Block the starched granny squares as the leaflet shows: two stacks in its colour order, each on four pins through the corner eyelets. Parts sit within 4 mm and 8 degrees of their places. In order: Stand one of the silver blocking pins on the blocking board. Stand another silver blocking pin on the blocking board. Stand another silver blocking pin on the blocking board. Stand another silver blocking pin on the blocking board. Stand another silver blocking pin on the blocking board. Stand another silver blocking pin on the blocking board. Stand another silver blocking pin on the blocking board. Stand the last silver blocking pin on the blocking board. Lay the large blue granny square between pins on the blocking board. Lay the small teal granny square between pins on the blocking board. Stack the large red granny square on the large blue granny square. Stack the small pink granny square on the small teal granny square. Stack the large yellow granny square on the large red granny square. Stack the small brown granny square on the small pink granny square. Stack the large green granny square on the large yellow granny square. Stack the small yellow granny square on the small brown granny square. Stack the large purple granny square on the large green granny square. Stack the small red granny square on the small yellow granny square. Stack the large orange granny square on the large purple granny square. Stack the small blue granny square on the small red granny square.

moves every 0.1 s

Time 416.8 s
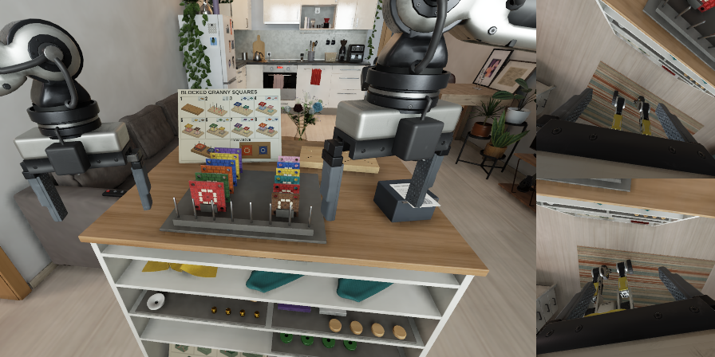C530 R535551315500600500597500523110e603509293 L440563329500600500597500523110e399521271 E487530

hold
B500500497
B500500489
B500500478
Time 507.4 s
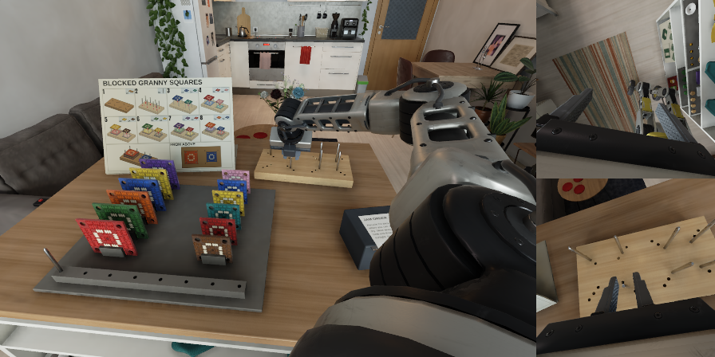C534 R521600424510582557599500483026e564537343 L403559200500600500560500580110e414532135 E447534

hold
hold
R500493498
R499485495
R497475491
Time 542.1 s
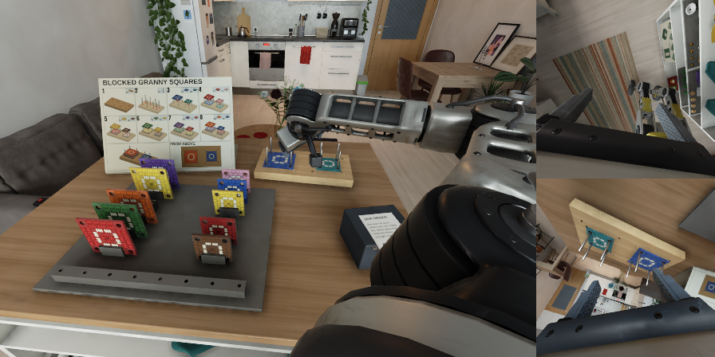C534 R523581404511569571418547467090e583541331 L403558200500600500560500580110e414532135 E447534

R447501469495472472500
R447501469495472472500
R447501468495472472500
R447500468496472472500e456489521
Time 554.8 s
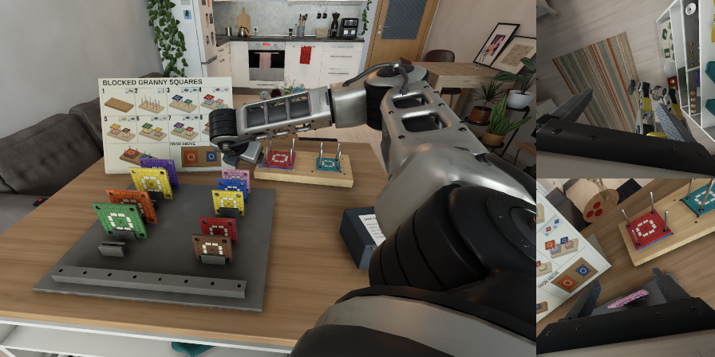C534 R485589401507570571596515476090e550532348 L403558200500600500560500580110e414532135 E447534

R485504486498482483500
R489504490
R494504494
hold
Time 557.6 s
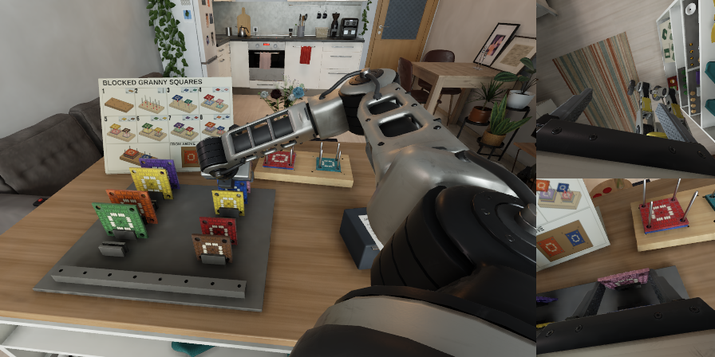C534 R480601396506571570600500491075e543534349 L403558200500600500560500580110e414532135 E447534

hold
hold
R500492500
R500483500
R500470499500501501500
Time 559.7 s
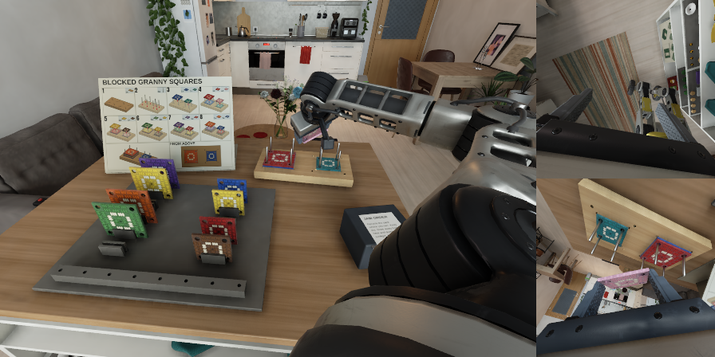C534 R536577417511571570408534479075e583542331 L403558200500600500560500580110e414532135 E447534

R537506514506534533500e510514489
R534516513504527526500
R530525511503519517500
R518525507502510508500
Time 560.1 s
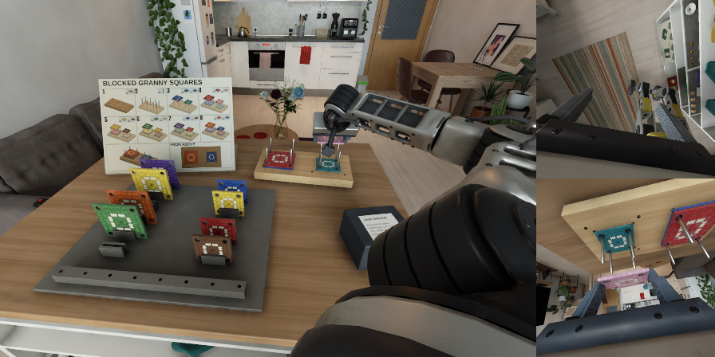C534 R549584422512571570401503514075e587547327 L403559200500600500560500580110e414532135 E447534

R506519502501503503500
R501510500
hold
hold
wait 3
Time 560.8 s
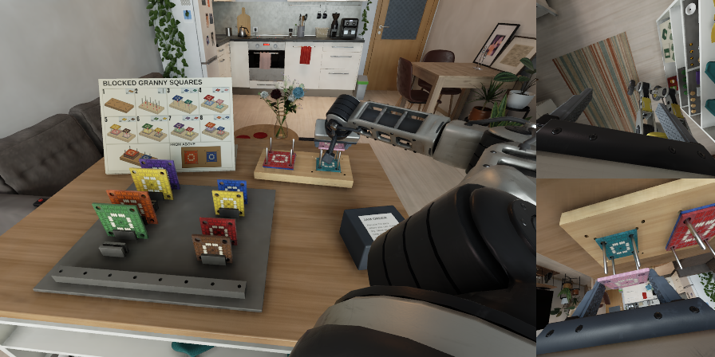C534 R550589423512571570401500517075e587547327 L403559200500600500560500580110e414532135 E447534

hold
R500501501499500500500
R500503501
R500506501
R501508500
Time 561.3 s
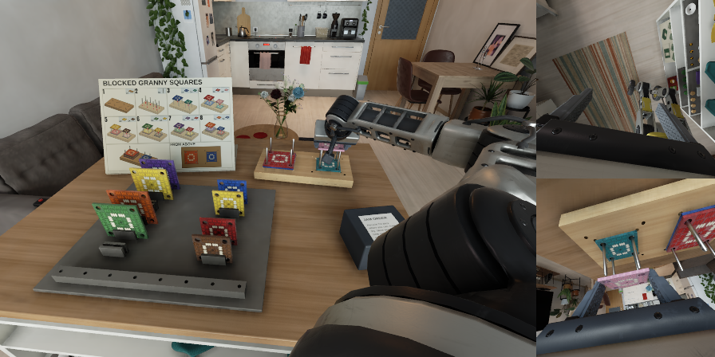C534 R550591423512571569401500517075e587547327 L403559200500600500560500580110e414532135 E447534

R501509500
R500509500
R499511500
R500515500
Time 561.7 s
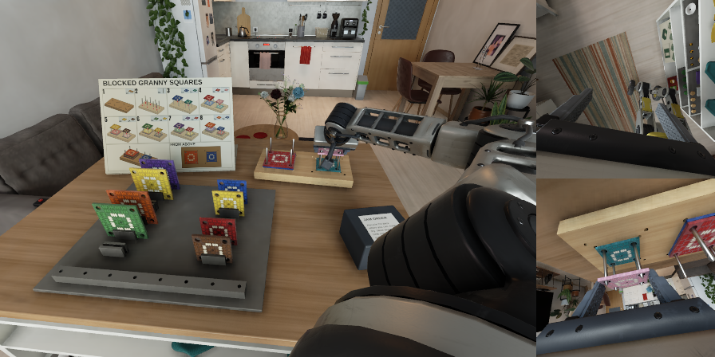C534 R550595423512571569401500517075e586547327 L403559200500600500560500580110e414532135 E447534

R500517500
R500516500
R500516500
R500516500e497494504
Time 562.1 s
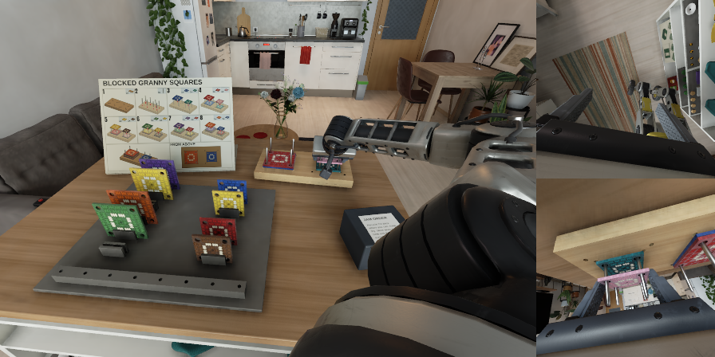C534 R550602423512571569401500517075e585546329 L403559200500600500560500580110e414532135 E447534

R500511500e497493504
R500506499
R500502500
hold
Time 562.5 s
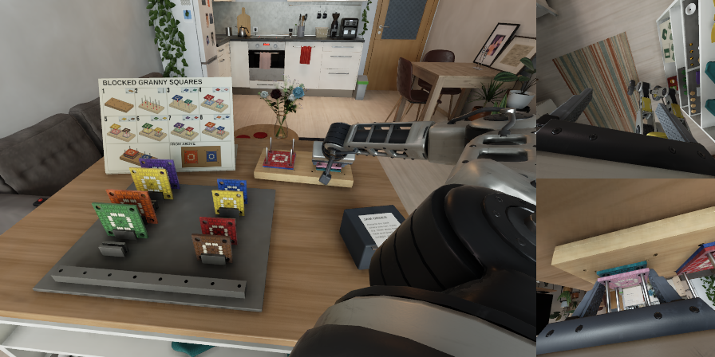C534 R550605423512571569401500517075e584544330 L403558200500600500560500580110e414532135 E447534

hold
hold
R499500500500500500515
hold
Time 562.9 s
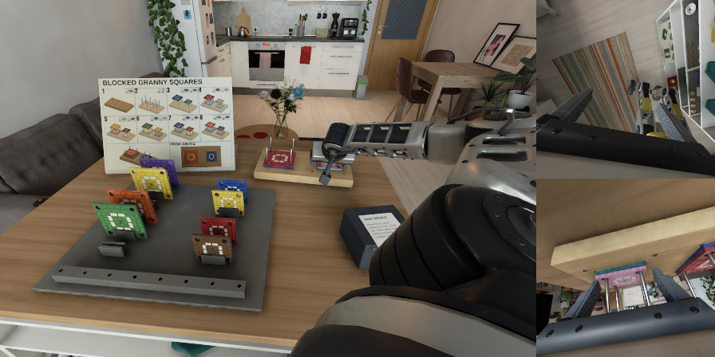C534 R550606423512571569401500517090e584544330 L403558200500600500560500580110e414532135 E447534

R500500500
hold
hold
hold
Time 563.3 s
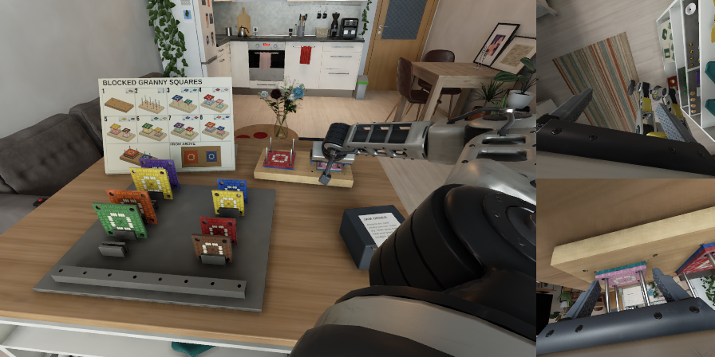C534 R550606423512571569401500517090e584544330 L403559200500600500560500580110e414532135 E447534

R500492499
R500483498
R499468497
R497457496500499499500
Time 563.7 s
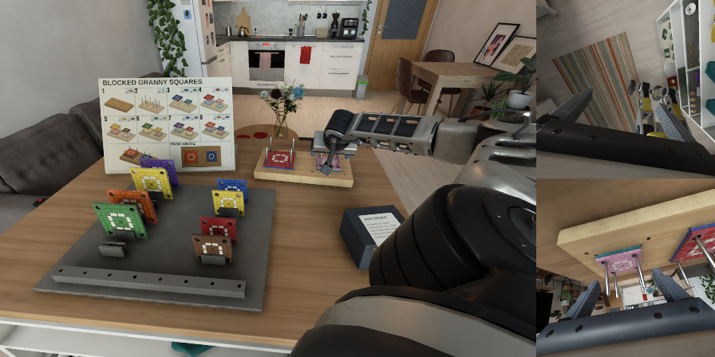C534 R550595422512571569401500517090e586544328 L403558200500600500560500580110e414532135 E447534

R487456493499494494500
R475463491498487487500
R458476488496477478500
R446488486495470471500
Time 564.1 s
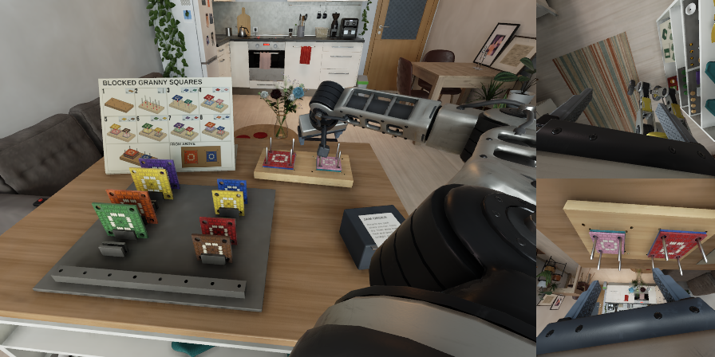C534 R536581417511571569404525490090e585542330 L403558200500600500560500580110e414532135 E447534

R440496485495466468500
R439500484495465467500
R439500484495465467500
R439500485495466468520
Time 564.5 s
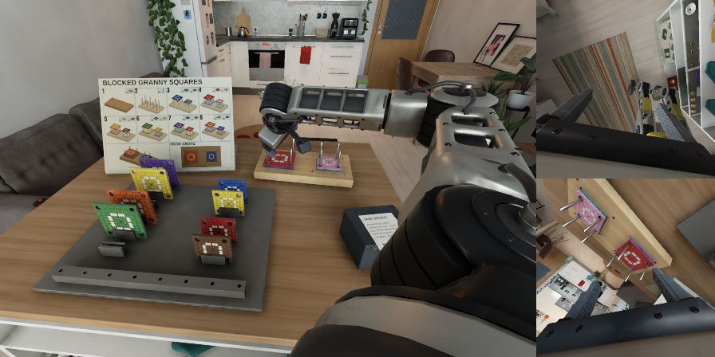C534 R509581410510571570445562445090e571538340 L403558200500600500560500580110e414532135 E447534

R439500485496466468500e456488520
R440500485496465467500e454485517
R440499485496465467500
R440500485496466467500
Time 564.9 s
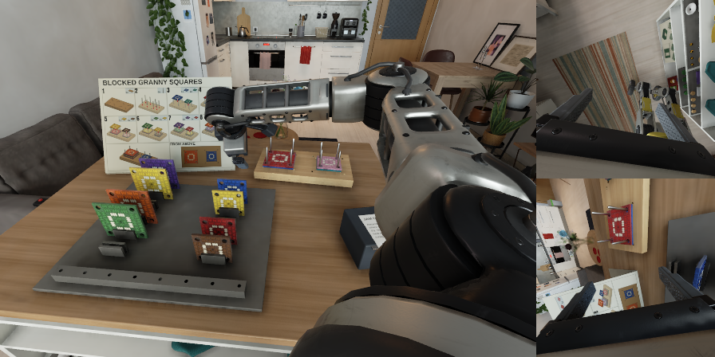C534 R483581404509571570514569429110e550533348 L403558200500600500560500580110e414532135 E447534

R439500484495465467500
R439500484496465467500
R439500484496465467500
R440500484496465467500
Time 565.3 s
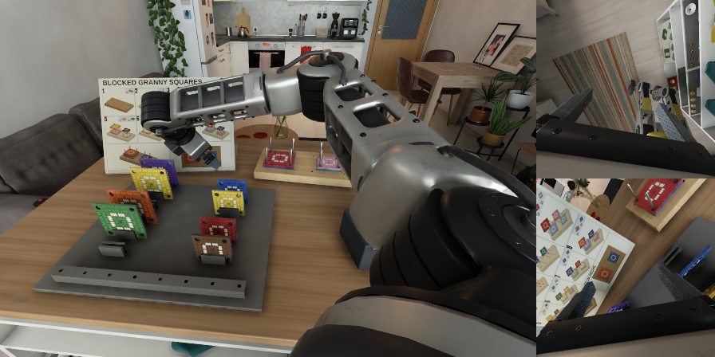C534 R456581397508571570577540450110e525528349 L403558200500600500560500580110e414532135 E447534

R440500484497466468500
R440501485497468470500
R444504486498475477500
R452506487499484486500
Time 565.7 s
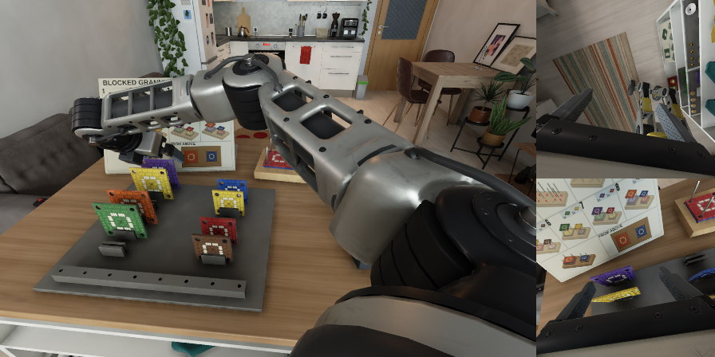C534 R431582391507571570599503487110e499528341 L403559200500600500560500580110e414532135 E447534

R469510491500493494500
R484512496500498499500
R494508499
hold
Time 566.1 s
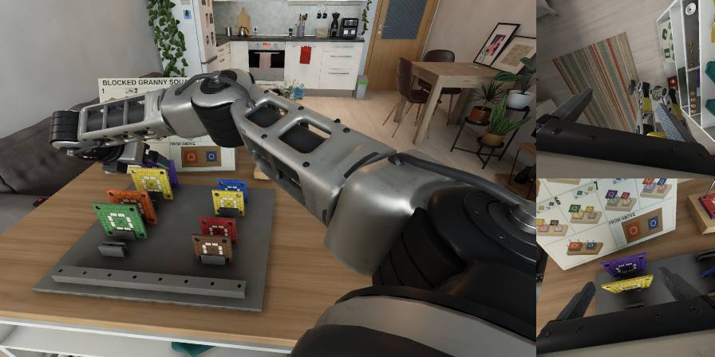C534 R424586389507571570600500491110e490532335 L403558200500600500560500580110e414532135 E447534

hold
R501500501
hold
hold
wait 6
